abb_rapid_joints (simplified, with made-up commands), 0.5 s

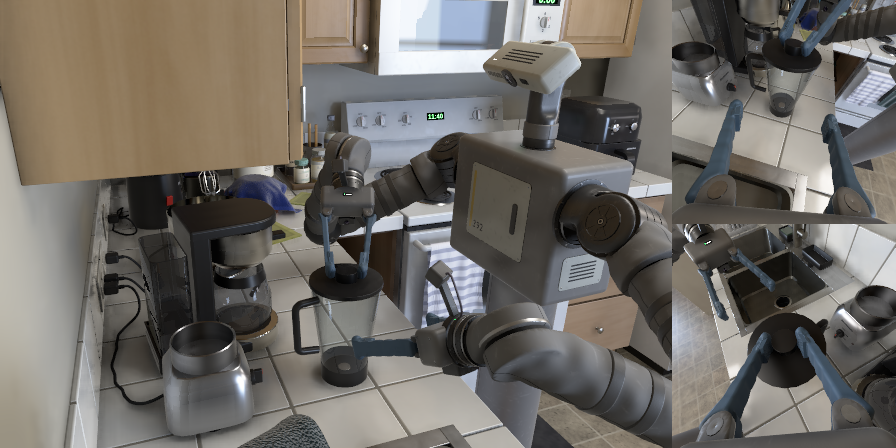R joints 56 22 -38 129 -147 105 -18, 456 48 1132, 32 73 -61, 92 -40 0, 38. L joints 25 65 -12 117 -82 83 -73, 441 214 1090, 11 -88 -46, -99 -13 0, 124. Camera 811 843 1559, -36 -86 -37, -92 38 1
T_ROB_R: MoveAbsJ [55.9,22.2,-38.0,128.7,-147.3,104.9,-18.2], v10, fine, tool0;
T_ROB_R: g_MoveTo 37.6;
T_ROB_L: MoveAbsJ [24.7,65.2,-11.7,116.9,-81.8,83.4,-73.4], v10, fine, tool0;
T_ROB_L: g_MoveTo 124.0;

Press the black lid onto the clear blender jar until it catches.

T_ROB_R: MoveAbsJ [57.7,21.6,-37.9,127.9,-146.9,106.6,-18.4], v20, fine, tool0;
T_ROB_R: g_MoveTo 28.0;
T_ROB_L: MoveAbsJ [24.7,65.2,-11.7,116.9,-81.7,83.4,-73.4], v10, fine, tool0;
